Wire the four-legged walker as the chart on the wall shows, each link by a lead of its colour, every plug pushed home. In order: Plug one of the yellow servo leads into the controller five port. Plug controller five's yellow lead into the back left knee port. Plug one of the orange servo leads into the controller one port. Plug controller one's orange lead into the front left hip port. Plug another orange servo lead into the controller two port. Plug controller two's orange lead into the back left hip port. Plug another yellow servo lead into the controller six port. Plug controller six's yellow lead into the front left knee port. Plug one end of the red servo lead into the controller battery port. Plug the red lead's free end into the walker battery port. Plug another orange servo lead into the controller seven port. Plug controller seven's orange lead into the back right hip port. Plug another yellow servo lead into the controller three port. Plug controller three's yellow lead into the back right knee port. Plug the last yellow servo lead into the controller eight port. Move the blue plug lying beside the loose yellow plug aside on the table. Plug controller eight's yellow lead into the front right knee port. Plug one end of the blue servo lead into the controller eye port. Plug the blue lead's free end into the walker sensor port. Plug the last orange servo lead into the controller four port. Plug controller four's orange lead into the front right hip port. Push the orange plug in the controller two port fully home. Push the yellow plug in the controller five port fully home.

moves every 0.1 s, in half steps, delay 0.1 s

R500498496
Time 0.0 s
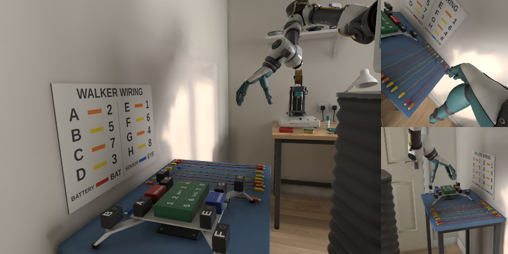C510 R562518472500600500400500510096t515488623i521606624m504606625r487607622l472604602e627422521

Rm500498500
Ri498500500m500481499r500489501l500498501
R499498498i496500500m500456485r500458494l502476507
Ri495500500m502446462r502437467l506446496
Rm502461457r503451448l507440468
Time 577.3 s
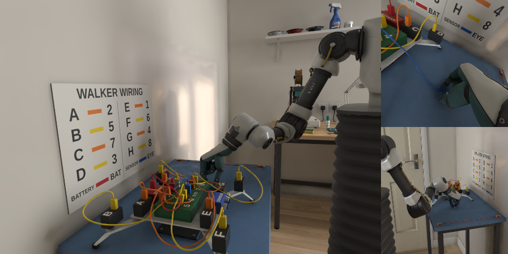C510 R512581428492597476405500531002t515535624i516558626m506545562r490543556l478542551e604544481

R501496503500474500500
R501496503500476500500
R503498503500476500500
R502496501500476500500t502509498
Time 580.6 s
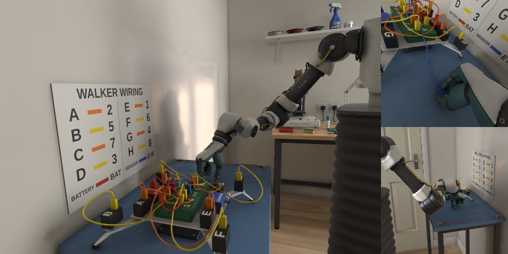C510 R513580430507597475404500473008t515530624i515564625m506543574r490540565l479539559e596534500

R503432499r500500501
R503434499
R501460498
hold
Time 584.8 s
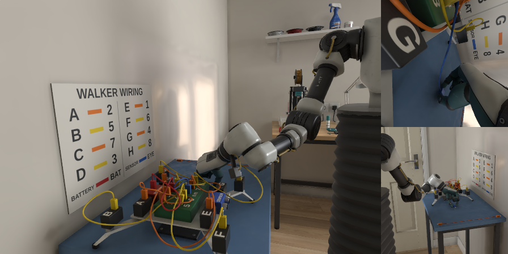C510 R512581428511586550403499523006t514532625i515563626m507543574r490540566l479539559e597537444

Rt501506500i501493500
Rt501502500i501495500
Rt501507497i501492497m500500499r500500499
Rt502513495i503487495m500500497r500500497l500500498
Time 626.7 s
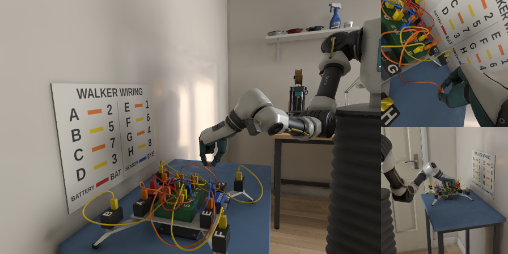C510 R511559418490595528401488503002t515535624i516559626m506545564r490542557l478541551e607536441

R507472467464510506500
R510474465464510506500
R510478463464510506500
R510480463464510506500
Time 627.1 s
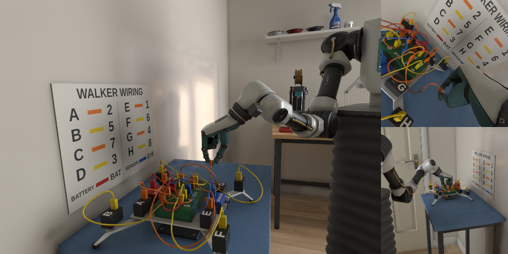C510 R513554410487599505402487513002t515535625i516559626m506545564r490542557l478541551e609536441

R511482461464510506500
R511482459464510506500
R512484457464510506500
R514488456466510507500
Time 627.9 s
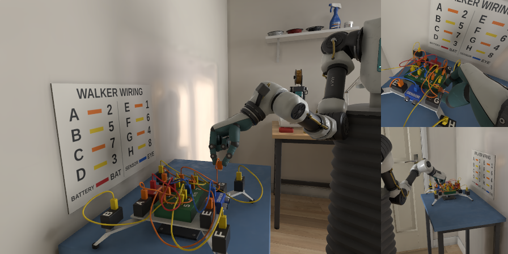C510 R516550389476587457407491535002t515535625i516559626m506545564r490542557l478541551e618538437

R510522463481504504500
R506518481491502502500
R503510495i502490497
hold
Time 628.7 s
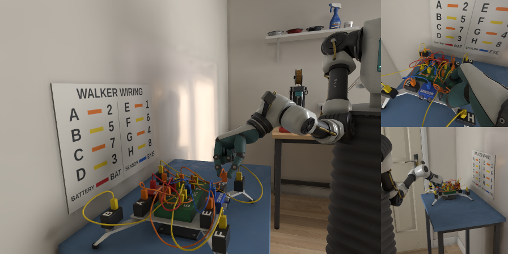C510 R517555384473582451408492538002t515535625i516559626m506545564r490542557l478541551e621539436

hold
R502500498
hold
hold
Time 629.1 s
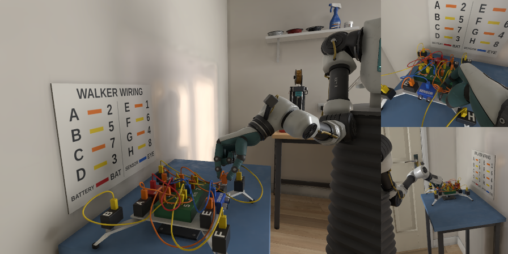C510 R517556384471583452409491540002t515535625i516559626m506545564r490542557l478541551e622539436

hold
R502496502500502500500
R500496508 B500500503
R497496516500504500500 B500500507
R494496525500504500500 B500500511
R491496531500506500500 B500499514
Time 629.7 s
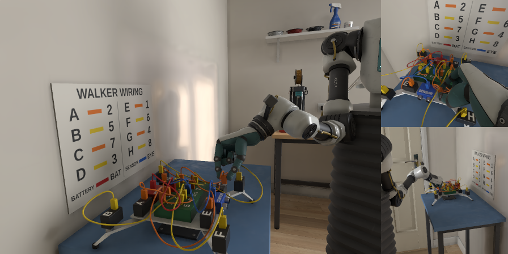C510 R517556384470583452409491540002t515535625i516559626m506545564r490542557l478541551e621540436

R489496536500506500500 B500499517
R487496542500508500500 B499499519
R487498548502510501500 B499500521
R488496549500510500500 B499500523
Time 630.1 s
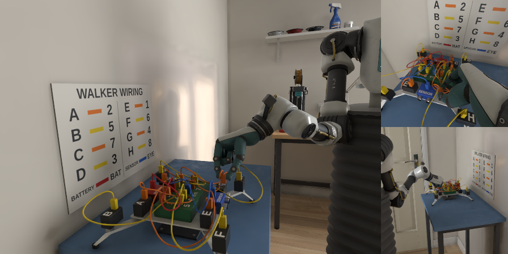C510 R517556384471583452409491540002t515535625i516559626m506545564r490542557l478541551e619542439

R488494548500510500500 B500499523
R485496548500510500500 B500499523
R483498549502510501500 B500499522
R486498546500508500500 B499500521
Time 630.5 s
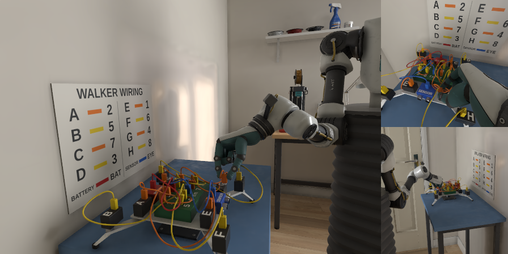C510 R517556384470583452409491541002t515535625i516559626m506545564r490542557l478541551e618543440

R491496541500508500500 B500499519
R493494536 B500499517
R492496529500506500500 B500500514
R493498523 B499500510
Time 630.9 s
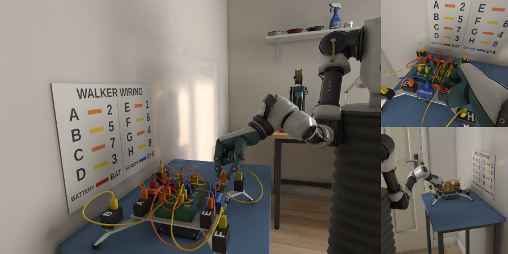C510 R517556384471583452409491540002t515535625i516559626m506545564r490542557l478541551e615545443

R499496513 B500500506
R502496505502502501500
hold
hold
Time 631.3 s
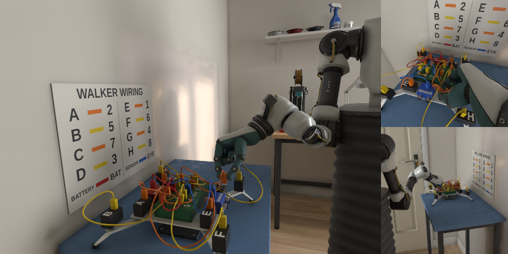C510 R517556384471583452409491540002t515535625i516559626m506545564r490542557l478541551e614545444

hold
R502496501
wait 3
R503500499499502502500
R503504497499504502500
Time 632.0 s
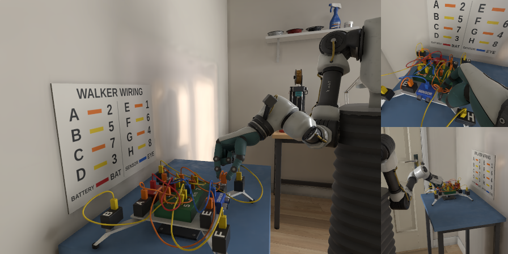C510 R517556384470583453409491541002t515535625i516559626m506545564r490542557l478541551e614545444

R505506498
R504502502
R496500505
R489498506
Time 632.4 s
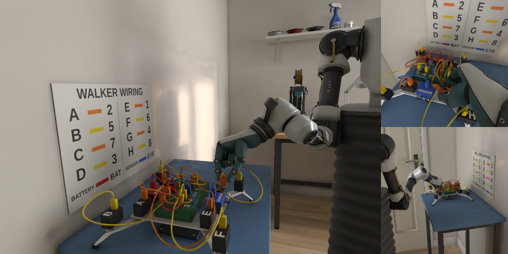C510 R517557384469583453410490542002t515535625i516559626m506545564r490542557l478541551e615545443

R483496508
R481496509
R482496507
R484496506
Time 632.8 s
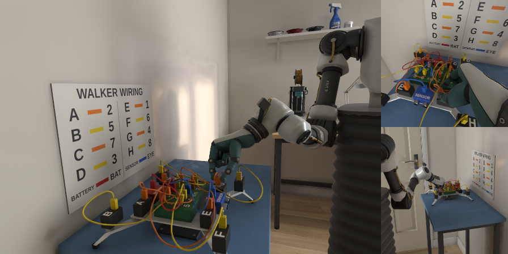C510 R513557386469583453410490542002t515535625i516559626m506545564r490542557l478541551e611544445

R490496507
R497496503
R508494497
R516492494
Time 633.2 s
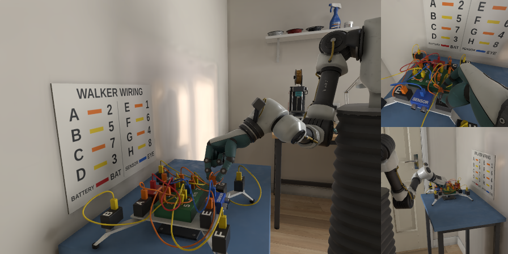C510 R511558386469583453410490542002t515535625i516559626m506545564r490542557l478541551e610544446

R521492492
R518494493
R512496497
hold
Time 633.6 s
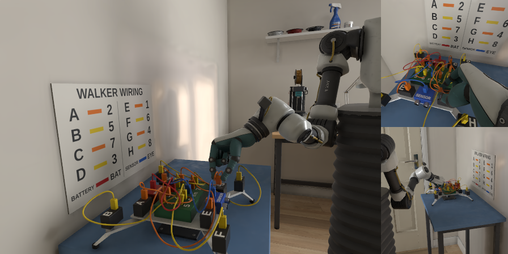C510 R514557385469583453410490542002t515535625i516559626m506545564r490542557l478541551e612544444

hold
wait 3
R503496497
hold
hold
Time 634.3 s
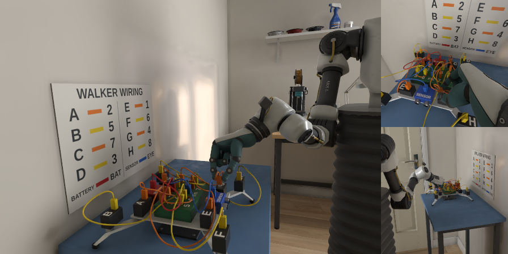C510 R515557385469583453410490542002t515535625i516559626m506545564r490542557l478541551e613545444

hold
R504496502499502502500
R503498503501504503500
R503504503501504503500
R503506503
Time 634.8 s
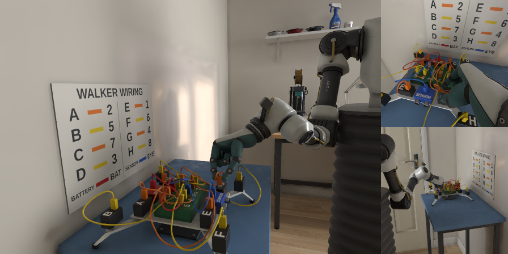C510 R514557385467582454411489544002t515535625i516559626m506545564r490542557l478541551e613545444

R505504504
R504500506
R504500506t501511497i501489496
R504500506t501512496i502487495r500501499
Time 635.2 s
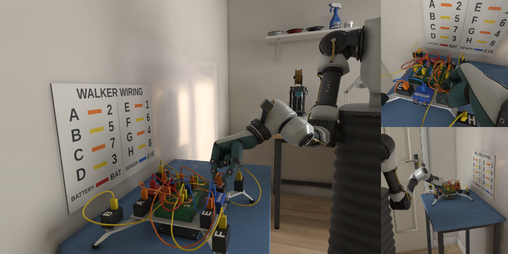C510 R515558386467582454411489544002t515535625i516558626m506545564r490542557l478541551e614545445

R505500504t501514496i502486495m500500499
Rt501516495i502485495
Rt501517494i502483494
Rt501518494i503482493
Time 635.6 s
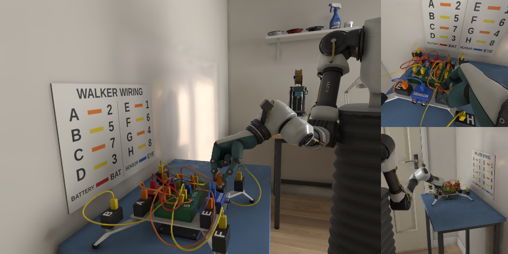C510 R515558387467582454411489544001t515536625i516558626m506545563r490543556l478541551e614545445

hold
Rt502526489i505474488
Rt504535483i506466481
R502500501500496500500i506466481
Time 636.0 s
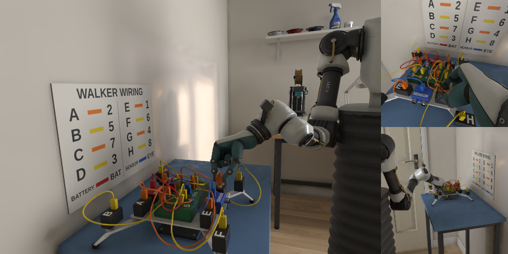C510 R515558387467582454411489544000t515536625i516558626m506545563r490543556l478541551e614545445

R502500501500490500500
R502502501500488500500t504535483i507466481
R502504501500490500500
hold
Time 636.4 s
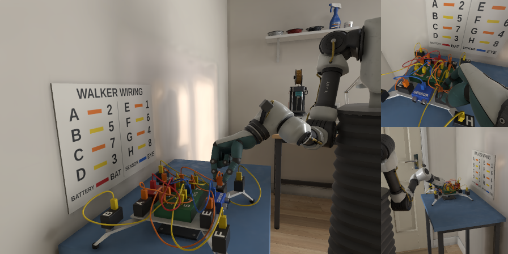C510 R515559387470582451408489538000t515536624i516557626m506545563r490543556l478541551e613546448

R503506499
R503506499501498498500
R503508499
hold
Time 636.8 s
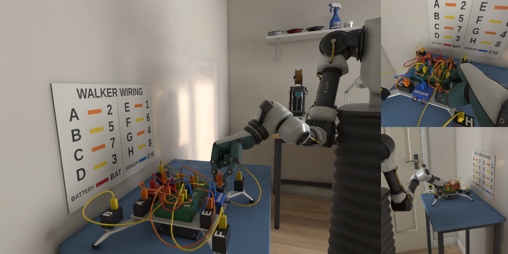C510 R515559387471582451408489537000t515536624i516557626m506545563r490543556l478541551e613546448

hold
R503510499
R503512499503496499500
R504514500
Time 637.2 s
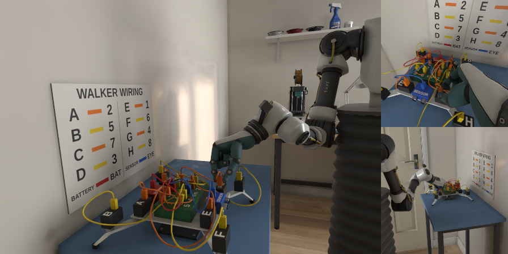C510 R515559387471582451408489537000t515536624i516557626m506545563r490543556l478541551e613546448

R504516500501496498500
R503516497
hold
hold
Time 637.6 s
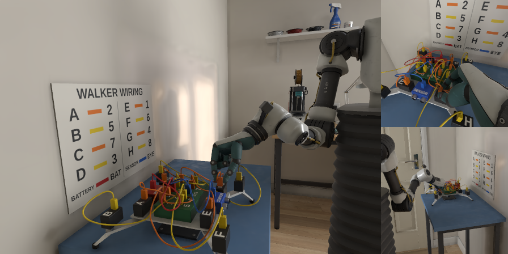C510 R515559387471582450407489535000t516536624i516557626m506545563r490543556l478541551e613546450

R503516497
R503518497503498499500
R503520497503496499500
R503522499
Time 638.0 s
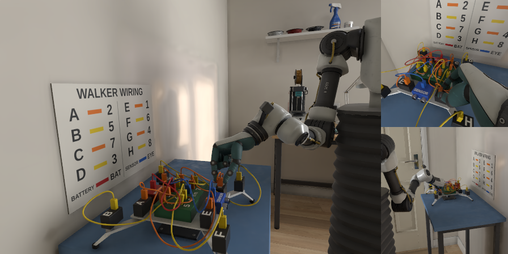C510 R515559387471581450407488534000t516536624i516558626m506545563r490543556l478541551e613546450

R503522497502498496500
hold
R503516497
hold
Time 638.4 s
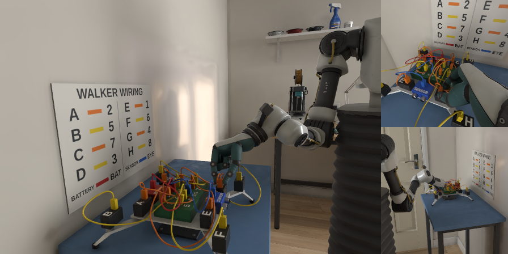C510 R515560387472581449406488533000t517537624i516558626m506545563r490543556l478541551e613547450

hold
R503506499t503532485i507468483m500500501
R503498499t501518493i504481492m500501503r500498503l501499503
R501498498t499502498i501497498m500499506r500498507l500499503
R503496499t498496500i499503500m500498509r500498508l500499504
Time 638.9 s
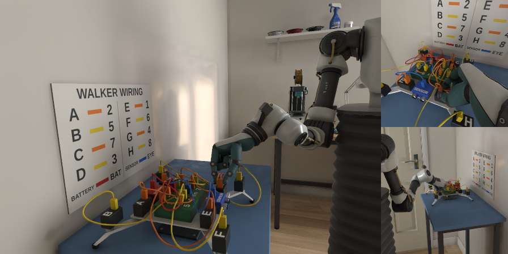C510 R515560387473582450406489533000t517536624i517558626m506545564r490542557l478541552e613547450

R504488502t498496500i496503499m500499508l500499503
R506474507t498497500i498503499m500500505r500499503
R507450518501500498500i498501499l500500502
R507434534502502496500i500500501r500500501
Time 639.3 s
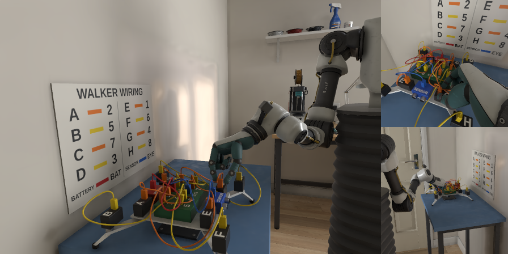C510 R516559387473582450406489533005t515532624i515561625m506544574r490540565l478539557e613546450

R500426548505504493500t501501500i500500501l501500502
R489432554510504491500i500499500
R458448532509504491500
R429470497507504490500l500500501
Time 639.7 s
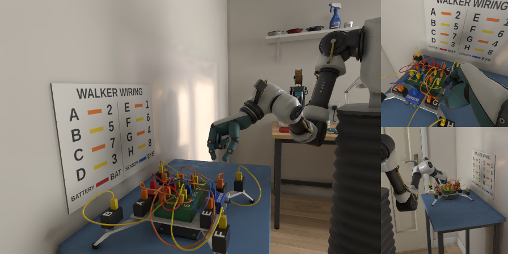C510 R515546396475585453406492534005t515532624i515562626m506544574r490540566l479539559e607545454

R417490470500502491500
R419498455493500495500
R429506453492500499500
R435508454492500499500
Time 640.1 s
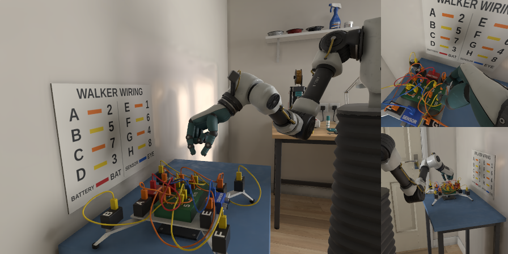C510 R500543393480587454406498535005t515533624i515561625m506544574r490540566l479539559e593536448

R444512458
R451514463
R466516472497500501500
R480514480
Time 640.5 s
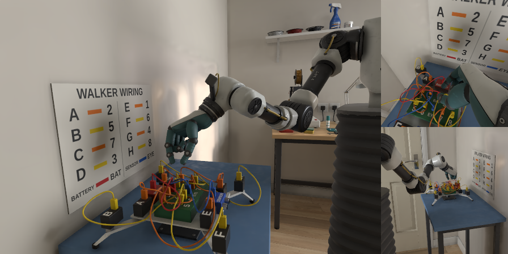C510 R487546384482585451406500535005t515533624i515561625m506544574r490540566l479539560e586527440

R494508489
hold
hold
hold
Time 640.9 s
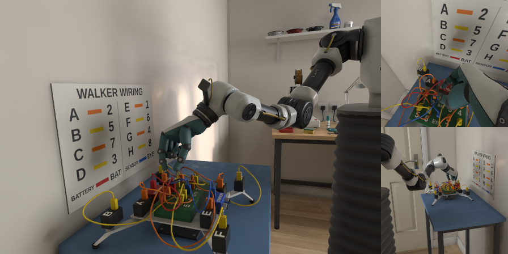C510 R484548381482585450406500535005t515533624i515561625m506544574r490540566l479539560e585525437

R502514501502500501500
R501532503
R503538503
R503532499
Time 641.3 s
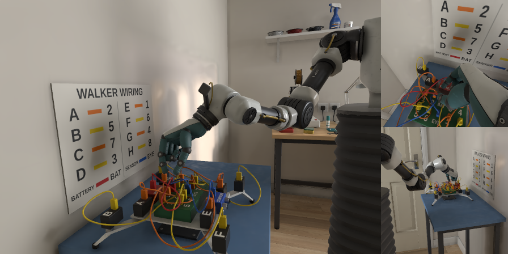C510 R484551381482585451406500535005t515533624i515561625m506544574r490540566l479539560e585525437

R501524494
R499516488
R496510485
R494508484
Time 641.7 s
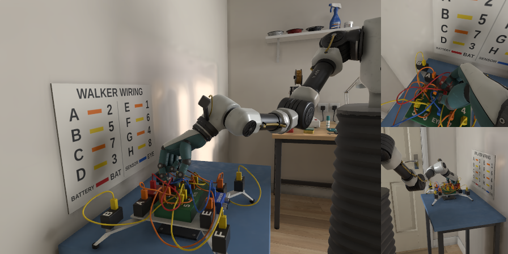C510 R484558380481585451406500535005t515533624i515561625m506544574r490540566l479539560e586524435

R494506484
R496502485
R500500491
hold
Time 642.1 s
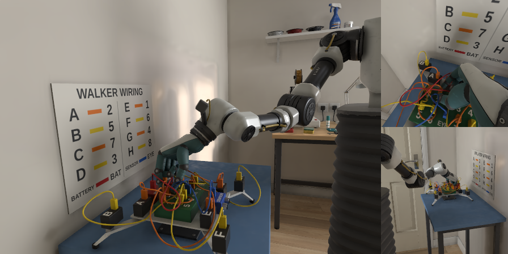C510 R482560377482585451406500535005t515532624i515561625m506544574r490540566l479539560e585522433

hold
hold
R500498500494500489500t499500500
R500498500490498478500
hold
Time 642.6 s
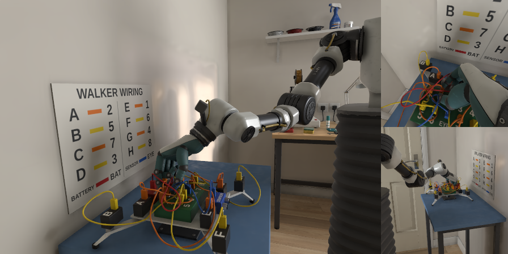C510 R482560377486585449406505535005t515532624i515561625m506544574r490540566l479539560e582519432

hold
R504496500501500498500t501500500
hold
hold
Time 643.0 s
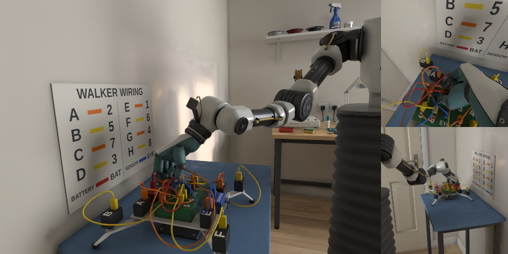C510 R482560377491584447407511534005t515532624i515561625m506544574r490540566l479539560e582518432

hold
Rt500505500i501496500
hold
Ri501495500
Rt500506498i500494498m500500499
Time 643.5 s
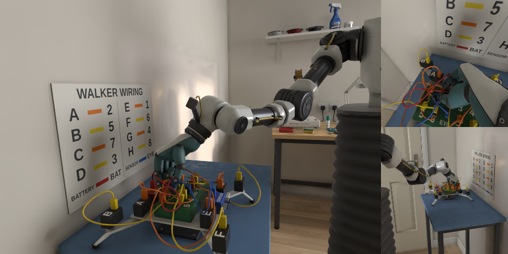C510 R482560377491584447407511534002t515534625i516560626m506544574r490540566l479539560e582518432

Rt501513496i502487496m500500497r500500497l500500498
Rt502518494i503482493l501500497
Ri503483494m500500497r500500497
Rm500500497r500500497l501501498
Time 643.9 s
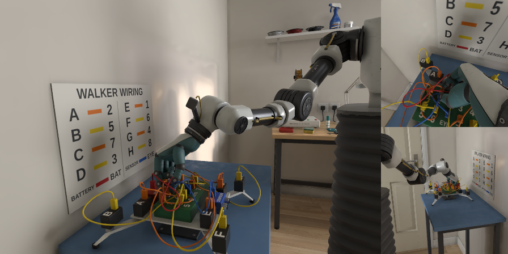C510 R482560377491584447407511534001t515535625i516558626m507544572r490540564l479540558e582518432

Rm500500497l500500498
Rm500500497r500500497l500500498
hold
R502496501499500502500m500500497r500501497l500501498
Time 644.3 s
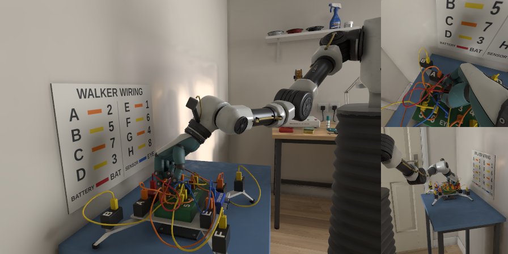C510 R482560377491584447407511534001t515535625i516558626m507544568r490540560l479540555e582518432

R504496500501500507500
R505496498503500512500m500500497r500501498l500501498
R508496497506500516500
R508496497504500515500m500501498r500501498l500501498
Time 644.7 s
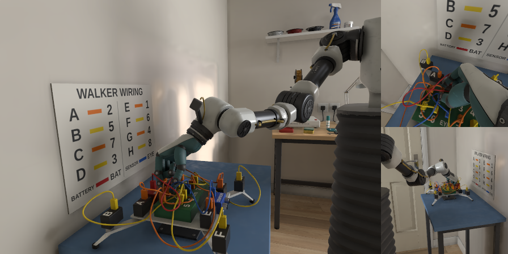C510 R482560376486585448406506534001t515535625i516558626m507544565r490541558l478541552e583519432

R505496498502500510500
hold
Rm500500499r499501499
hold
